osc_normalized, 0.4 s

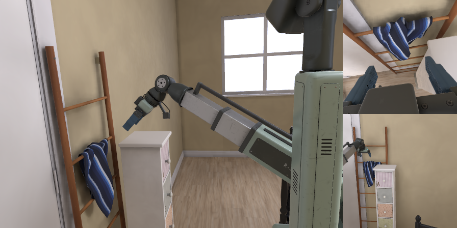R 284 745 1190, 0 70 -71, 100 0 0, 94. Camera -669 387 1413, 96 19 -19, 18 -98 -5

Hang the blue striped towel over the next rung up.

done
